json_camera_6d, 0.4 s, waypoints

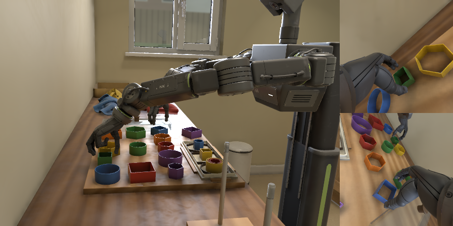R -43 32 1216, -4 97 23, -71 13 -69, 65, tips 12 0 105, 20 78 105, 5 78 105, -8 34 55, -17 33 50. L -204 120 899, -4 97 23, 98 0 18, 56, tips 12 -5 104, 20 -74 105, 6 -73 105, -8 -34 55, -18 -32 50. Base. Camera 388, 4 -97 -22
{"right": {"position": [-0.043, 0.032, 1.216], "rotation": [0.698, 0.192, -0.690, -0.715, 0.132, -0.687], "gripper": 0.065, "thumb": [0.012, 0.000, 0.105], "index": [0.020, 0.078, 0.105], "middle": [0.005, 0.078, 0.105], "ring": [-0.008, 0.034, 0.055], "little": [-0.017, 0.033, 0.050]}, "left": {"position": [-0.204, 0.120, 0.899], "rotation": [-0.175, -0.230, 0.957, 0.984, -0.004, 0.179], "gripper": 0.056, "thumb": [0.012, -0.005, 0.104], "index": [0.020, -0.074, 0.105], "middle": [0.006, -0.073, 0.105], "ring": [-0.008, -0.034, 0.055], "little": [-0.018, -0.032, 0.050]}, "base": [0.000, 0.000, 0.000]}

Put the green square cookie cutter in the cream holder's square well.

{"right": {"position": [-0.043, 0.032, 1.216], "rotation": [0.698, 0.192, -0.690, -0.715, 0.132, -0.687], "gripper": 0.065, "thumb": [0.013, 0.000, 0.105], "index": [0.020, 0.078, 0.105], "middle": [0.005, 0.078, 0.105], "ring": [-0.008, 0.034, 0.055], "little": [-0.017, 0.033, 0.050]}, "left": {"position": [-0.204, 0.135, 0.902], "rotation": [-0.176, -0.230, 0.957, 0.984, -0.003, 0.180], "gripper": 0.024, "thumb": [0.013, -0.017, 0.104], "index": [0.020, -0.062, 0.105], "middle": [0.006, -0.062, 0.105], "ring": [-0.008, -0.034, 0.055], "little": [-0.018, -0.032, 0.050]}, "base": [0.000, 0.000, 0.000]}
